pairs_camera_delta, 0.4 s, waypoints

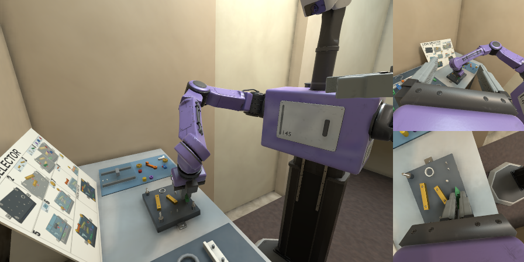R -36 206 612, -12 74 66, 94 -12 31, 11. L 232 -73 301, -89 -3 46, 45 -25 86, 94. Base. Camera 429, -2 -95 -31

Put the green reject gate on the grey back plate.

R: position x=+0 y=+4 z=+1 grip=-11 | L: position x=+0 y=+0 z=+0 | base forward=+0 left=+0 turn_left=+0.0
